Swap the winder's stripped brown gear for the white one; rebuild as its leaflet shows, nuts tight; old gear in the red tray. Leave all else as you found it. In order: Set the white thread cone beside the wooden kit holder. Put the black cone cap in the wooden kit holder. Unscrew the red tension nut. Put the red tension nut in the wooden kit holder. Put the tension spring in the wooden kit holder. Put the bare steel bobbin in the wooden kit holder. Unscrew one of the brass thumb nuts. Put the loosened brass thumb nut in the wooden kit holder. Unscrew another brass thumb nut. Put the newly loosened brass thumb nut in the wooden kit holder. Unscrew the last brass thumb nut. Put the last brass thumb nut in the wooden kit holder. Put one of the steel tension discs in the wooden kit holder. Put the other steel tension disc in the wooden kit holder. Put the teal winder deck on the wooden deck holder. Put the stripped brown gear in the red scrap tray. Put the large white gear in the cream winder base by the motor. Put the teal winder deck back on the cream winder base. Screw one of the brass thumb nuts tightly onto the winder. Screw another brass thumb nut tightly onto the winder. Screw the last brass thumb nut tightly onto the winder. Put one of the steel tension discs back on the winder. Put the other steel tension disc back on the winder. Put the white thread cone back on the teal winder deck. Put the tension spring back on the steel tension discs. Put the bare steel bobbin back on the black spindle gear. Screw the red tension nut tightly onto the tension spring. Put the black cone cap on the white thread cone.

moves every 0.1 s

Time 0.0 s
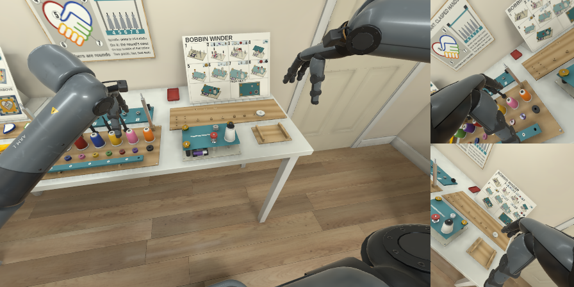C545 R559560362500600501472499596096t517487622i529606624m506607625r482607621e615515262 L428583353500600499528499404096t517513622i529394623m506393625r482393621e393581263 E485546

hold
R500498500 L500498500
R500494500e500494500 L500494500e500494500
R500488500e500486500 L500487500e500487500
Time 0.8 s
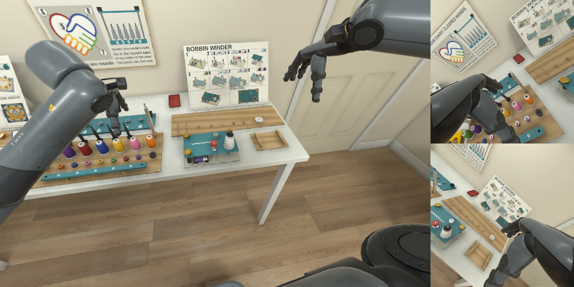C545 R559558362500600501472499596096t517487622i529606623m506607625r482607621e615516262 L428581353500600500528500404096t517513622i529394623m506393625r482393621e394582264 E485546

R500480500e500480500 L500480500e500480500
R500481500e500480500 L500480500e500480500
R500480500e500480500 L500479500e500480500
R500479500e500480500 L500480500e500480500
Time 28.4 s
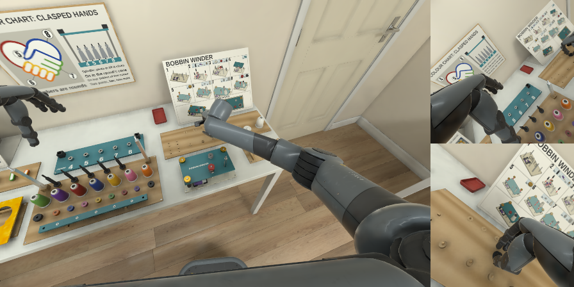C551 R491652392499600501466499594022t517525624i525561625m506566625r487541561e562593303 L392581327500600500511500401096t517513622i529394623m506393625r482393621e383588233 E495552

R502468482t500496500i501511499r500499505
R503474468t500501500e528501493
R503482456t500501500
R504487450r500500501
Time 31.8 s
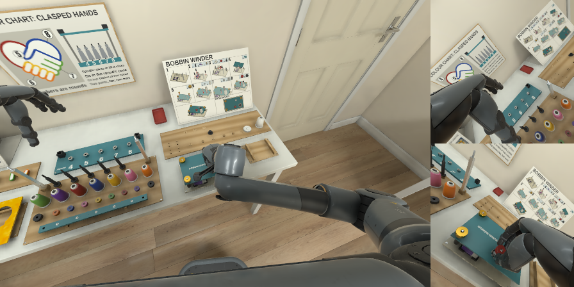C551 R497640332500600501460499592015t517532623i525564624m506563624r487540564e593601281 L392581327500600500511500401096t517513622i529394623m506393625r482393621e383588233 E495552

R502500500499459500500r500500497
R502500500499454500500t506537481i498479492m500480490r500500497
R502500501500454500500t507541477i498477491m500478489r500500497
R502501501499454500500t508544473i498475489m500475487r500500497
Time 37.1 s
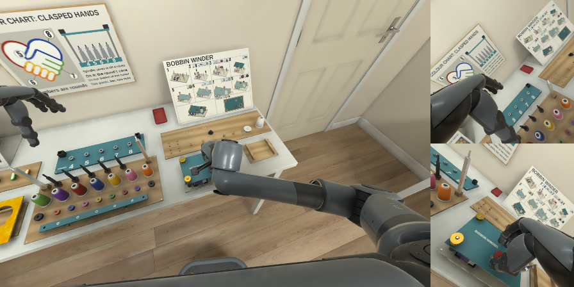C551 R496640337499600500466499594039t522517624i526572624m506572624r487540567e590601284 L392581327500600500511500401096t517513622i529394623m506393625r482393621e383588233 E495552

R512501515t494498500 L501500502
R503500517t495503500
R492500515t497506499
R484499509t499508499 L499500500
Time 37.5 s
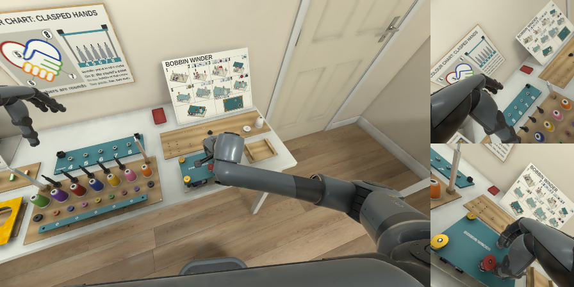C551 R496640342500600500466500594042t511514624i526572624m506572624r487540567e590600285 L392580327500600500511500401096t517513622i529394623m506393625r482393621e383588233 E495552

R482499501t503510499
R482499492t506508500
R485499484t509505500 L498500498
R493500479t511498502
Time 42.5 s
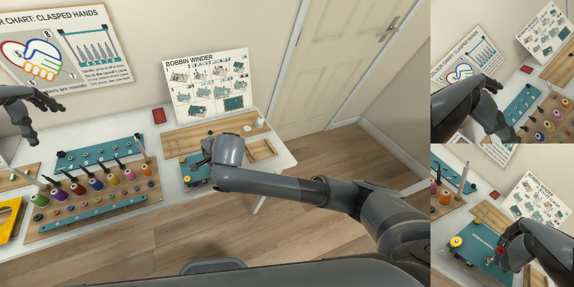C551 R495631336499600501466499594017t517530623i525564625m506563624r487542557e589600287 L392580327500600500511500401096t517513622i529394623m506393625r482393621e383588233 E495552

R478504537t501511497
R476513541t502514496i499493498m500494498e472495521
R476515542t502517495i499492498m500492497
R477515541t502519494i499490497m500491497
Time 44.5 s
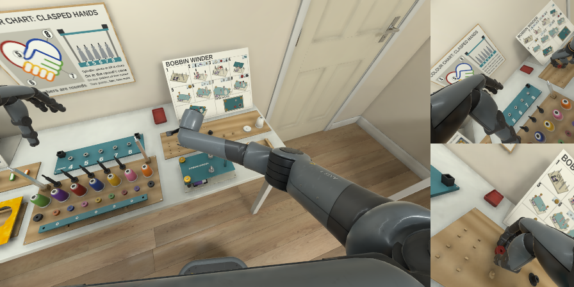C551 R466657383500600500466500594017t517530623i525564625m506563624r486543556e544592303 L392580327500600500511500401096t517513622i529394623m506393625r482393621e383588233 E495552

Rt500505499i500497499m500498499
Rt500500501i500500501m500500501
Rt500499500i500501500m500501500
Rt500499500i500502500m500502500
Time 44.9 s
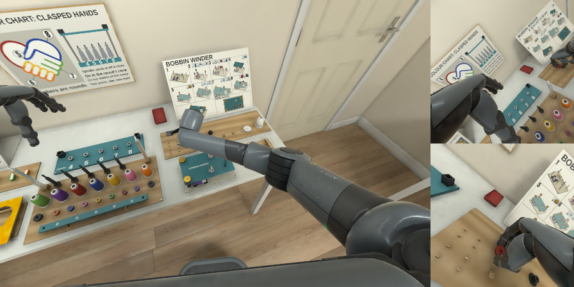C551 R466657383500600500466500594019t517528624i525565625m506564625r486543556e544592303 L392580327500600500511500401096t517513622i529394623m506393625r482393621e383588233 E495552

Rt500498499i500502499m500503499
Rt500498500i500503500m500503500
Rt500495500i500505500m500505500r500499504
Rt500496500r500499505
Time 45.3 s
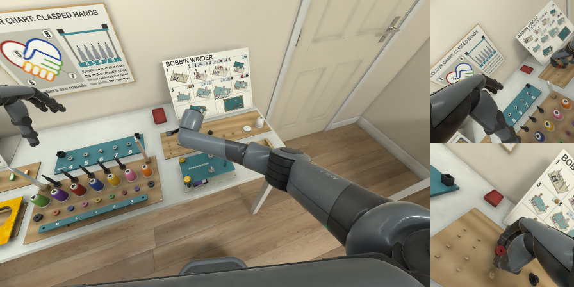C551 R466657383500600500466500594025t517526624i525568625m506567624r486542557e544592303 L392580327500600500511500401096t517513622i529394623m506393625r482393621e383588233 E495552

Rm500503500r500500506
Rr500499505
R500495500r500499505
R500484500r500498504
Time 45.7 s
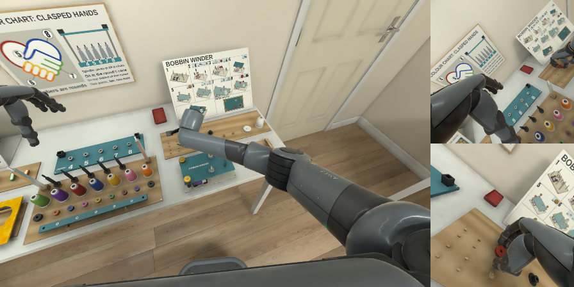C551 R466656383500600500466500594031t517523623i526571625m506570625r487541564e544592303 L392580327500600500511500401096t517513622i529394623m506393625r482393621e383588233 E495552

R503474496
R507468488
R513470477
R520477466e540508494
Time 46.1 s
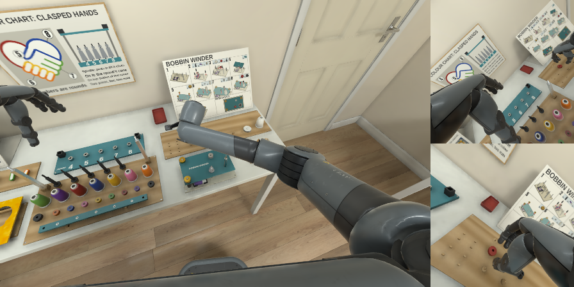C551 R469643378499600501466499594031t517523623i526571625m506570625r487540567e554593304 L392581327500600500511500401096t517513622i529394623m506393625r482393621e383588233 E495552

R524484458e543510489
R525486455e540510485
R525486455e537509483
R526486455e535507483
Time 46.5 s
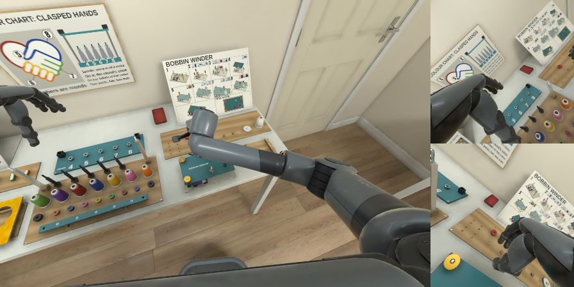C551 R480636359499600501466498594031t517523623i526571625m506570625r487540567e572597298 L392581327500600500511500401096t517513622i529394623m506393625r482393621e383588233 E495552

R525487455e533505482
R525487455e531504480
R524494457e529504479
R523505460e526504477
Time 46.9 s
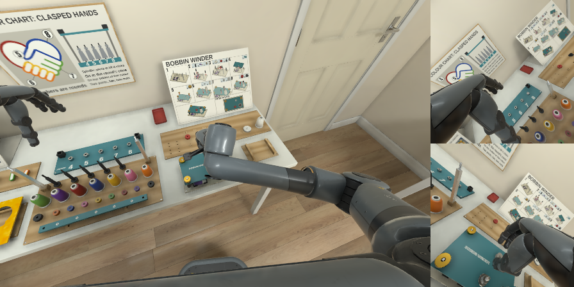C551 R492631340499600501466498594031t517523623i526571625m506570625r487540567e587599289 L392580327500600500511500401096t517513622i529394623m506393625r482393621e383588233 E495552

R516517471e519505479
R507525486e509506485
R502526496e502505492
R500520500
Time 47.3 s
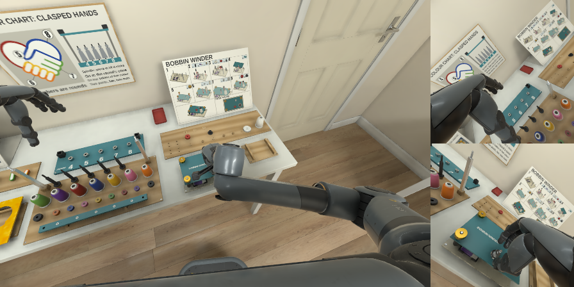C551 R496640333500600501466499594031t517523623i526571625m506570625r487540567e592602282 L392580327500600500511500401096t517513622i529394623m506393625r482393621e383588233 E495552

R500512500
hold
hold
hold
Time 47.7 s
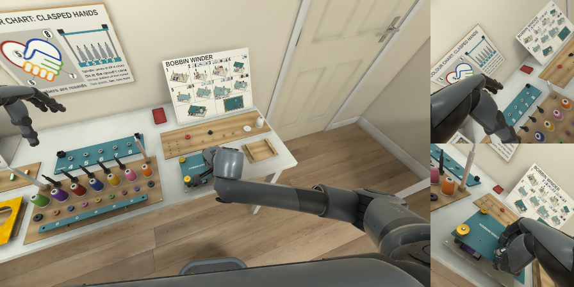C551 R496643333500600501466499594031t517523623i526571625m506570625r487540567e592602282 L392580327500600500511500401096t517513622i529394623m506393625r482393621e383588233 E495552

hold
hold
Rt500504500i500495500m500495500
R500500500
Rt500504500i500495500m500495500
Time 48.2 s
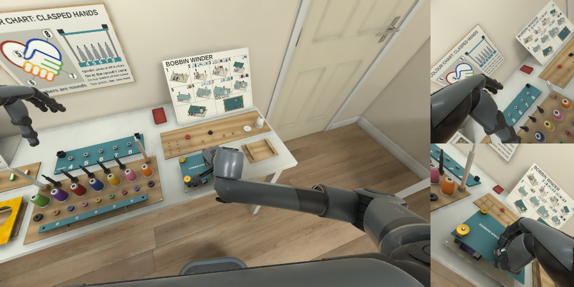C551 R496643333500600501466499594025t517526623i525567625m506567625r487540567e592602282 L392580327500600500511500401096t517513622i529394623m506393625r482393621e383588233 E495552

Rt500504500i500495500m500495500
Ri500495500m500495500
Rt500503500i500495500m500495500
Rt500504500i499495500m500495500
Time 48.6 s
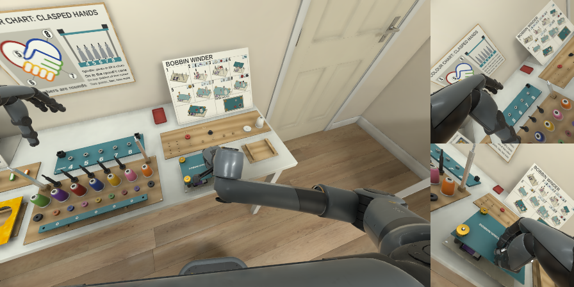C551 R496643333500600501466499594014t517530623i525561625m506560625r487540567e592602282 L392580327500600500511500401096t517513622i529394623m506393625r482393621e383588233 E495552

Rt500504500i499495500m500495500
Rt500504500i499494500m500495500
Rt500504500i500498500m500499500
Rt500502500i500500499
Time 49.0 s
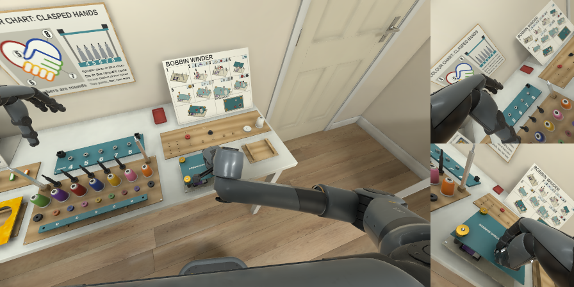C551 R496643333500600501466499594007t517533624i524558625m506557625r487540567e592602282 L392580327500600500511500401096t517513622i529394623m506393625r482393621e383588233 E495552

Rt500503499i500496499m500497499
Rt501507498i499494498m500494498r500500497
hold
Rt501507498i499494498m500495498r500500497
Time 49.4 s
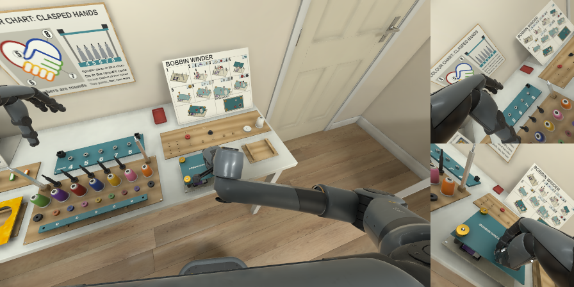C551 R496643333500600501466499594005t517535623i524556625m506556625r487540564e592602281 L392580327500600500511500401096t517513622i529394623m506393625r482393621e383588233 E495552

Rr500500497
Rr500500497
Rr500500497
Rr500500497
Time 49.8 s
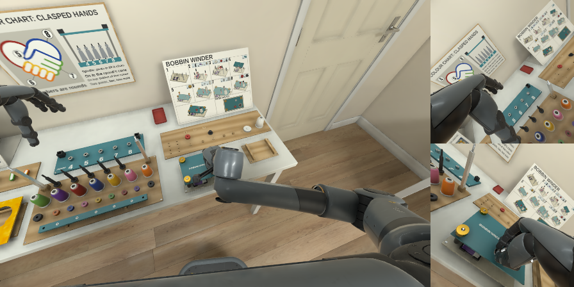C551 R496643333500600501466499594004t517535623i524556625m506556625r487540560e592602282 L392580327500600500511500401096t517513622i529394623m506393625r482393621e383588233 E495552

R500495500
R500485500
R500478499r500501498
R500477499
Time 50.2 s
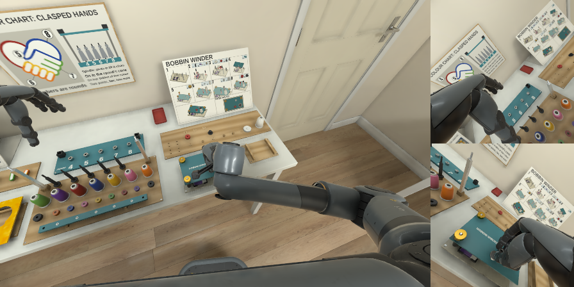C551 R496637333500600501466499594004t517535623i524556625m506555625r487541558e592601283 L392580327500600500511500401096t517513622i529394623m506393625r482393621e383588233 E495552

R501472503
R504464509r500502499
R508469522e502485515
R513485538e504484513
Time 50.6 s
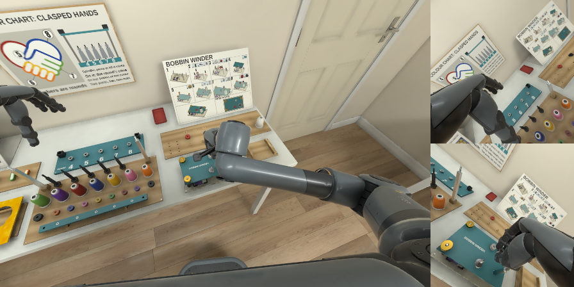C551 R498624340500600501465499594004t517535623i524556625m506555625r486543556e592597288 L392580327500600500511500401096t517513622i529394623m506393625r482393621e383588233 E495552

R517498549e503487510
R518503553e502489510
R518504553e499489511
R518504552
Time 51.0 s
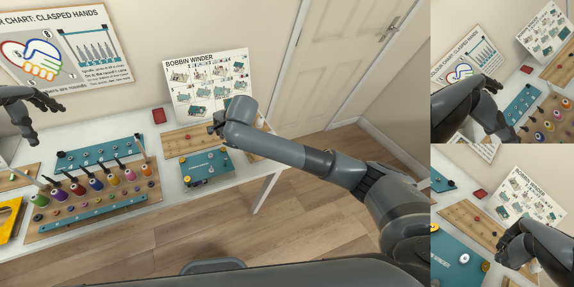C551 R506625363500600500465500594004t517535623i524556625m506555625r486543556e592592292 L392580327500600500511500401096t517513622i529394623m506393625r482393621e383588233 E495552

R518504551
R518505552
R518505552
R518505552
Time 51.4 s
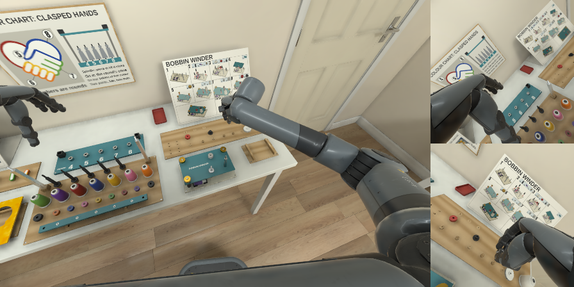C551 R514627386500600500465500594004t517535623i524556625m506555625r486543556e588587298 L392581327500600500511500401096t517513622i529394623m506393625r482393621e383588233 E495552

R517510549501501500500
R515521543
R510534530
R504546514
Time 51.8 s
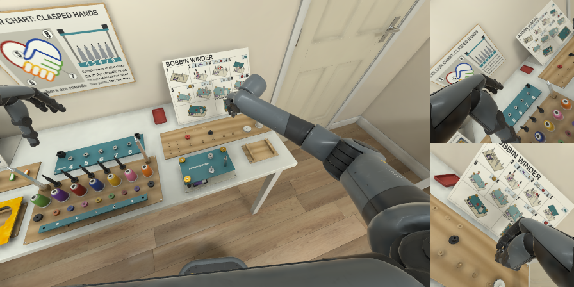C551 R519638402499600500466500594004t517535623i524556625m506555625r486543556e579586304 L392581327500600500511500401096t517513622i529394623m506393625r482393621e383588233 E495552

R501549503e487512497
R500542498
R500531498
R500522499
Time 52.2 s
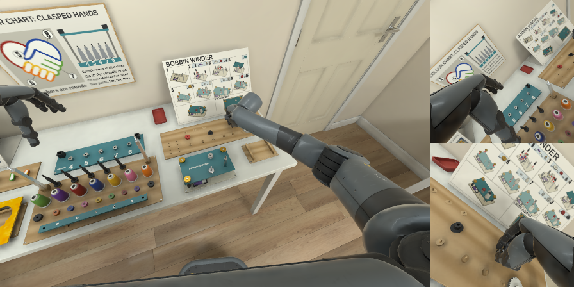C551 R519655402500600500466500594004t517535623i524556625m506555625r486543556e574590303 L392581327500600500511500401096t517513622i529394623m506393625r482393621e383588233 E495552

R499513500
hold
R500501499
hold
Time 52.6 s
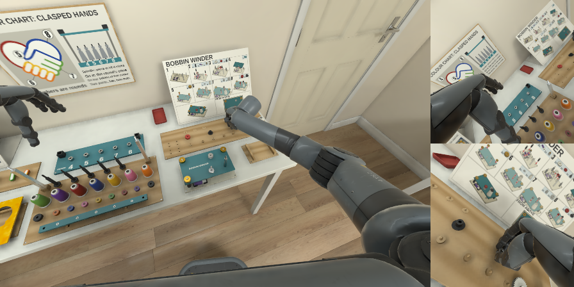C551 R519657402500600501466499594004t517534623i524556625m506555625r486543556e572591303 L392581327500600500511500401096t517513622i529394623m506393625r482393621e383588233 E495552

hold
hold
Rt500504499i500498499m500498499
Rt500501500i500500501m500499500
Rt500499500i500501500m500501500
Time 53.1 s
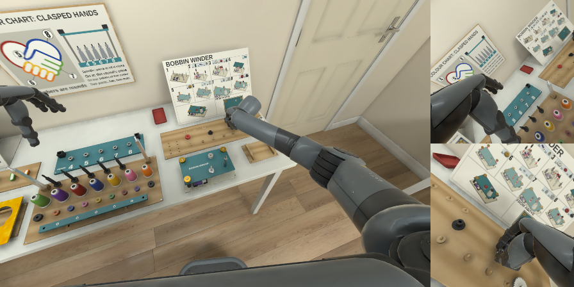C551 R519657402500600501466499594006t517534624i524557625m506556625r486543556e572591303 L392581327500600500511500401096t517513622i529394623m506393625r482393621e383588233 E495552

Rt500498500i500502500m500502500
Ri500502499m500503499
Rt500497500i500503500m500503500
Rt500492500i501510500m500510500r500499504
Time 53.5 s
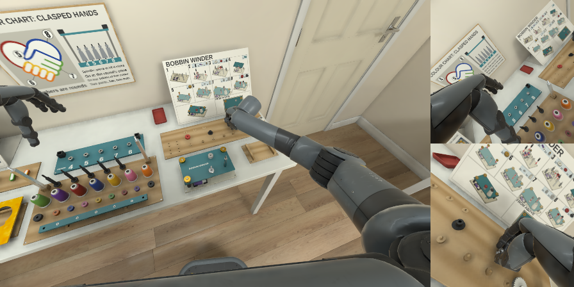C551 R519657402500600501466499594010t517532624i525559625m506558624r486543556e572591302 L392581327500600500511500401096t517513622i529394623m506393625r482393621e383588233 E495552

Rt500489500i501512500m500513500r500499505
Rt500493500r500499505
Rm500505500r500499505
Rr500499505
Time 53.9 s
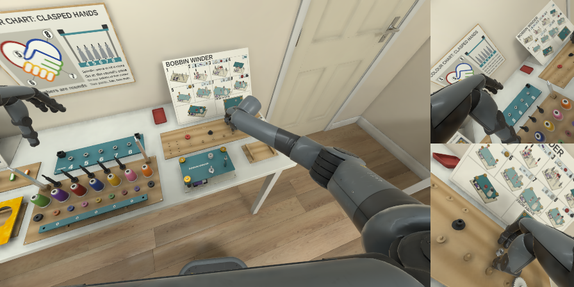C551 R519657402500600501466499594031t517523624i526570625m506571625r487541562e572591303 L392581327500600500511500401096t517513622i529394623m506393625r482393621e383588233 E495552

hold
R500494500
R500484500r500500501
R499475496
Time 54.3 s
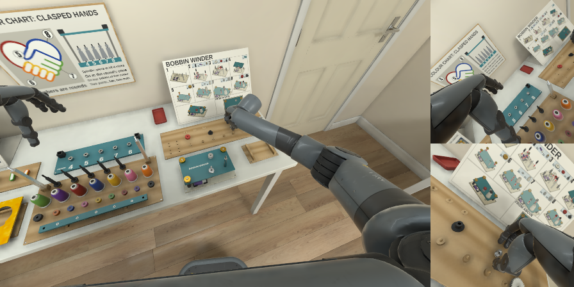C551 R519654402500600501466499594032t517522624i526571625m506571625r487541566e573591303 L392581327500600500511500401096t517513622i529394623m506393625r482393621e383588233 E495552

R496468489
R490470477
R484478465
R479486457e518506487
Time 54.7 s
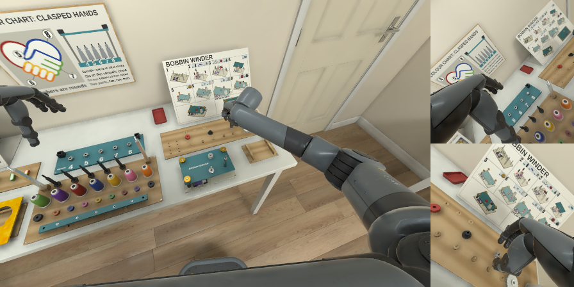C551 R516643395500600501466499594032t517522624i526571625m506571625r487541566e581591299 L392581327500600499511499401096t517513622i529394623m506393625r482393621e383588233 E495552

R478488454
R478489453
R478489453
R478489454
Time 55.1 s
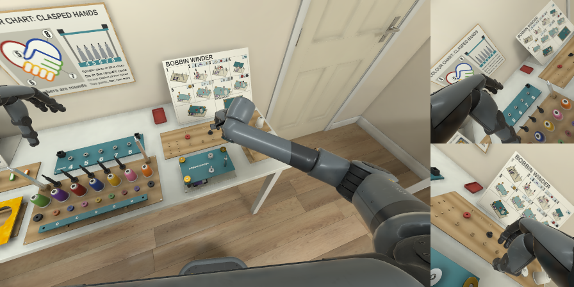C551 R505636372500600501466499594032t517522624i526571625m506571625r487541566e587594294 L392580327500600499511499401096t517513622i529394623m506393625r482393621e383588233 E495552

R478488454
R479494455
R480504458e498509492
R485514468
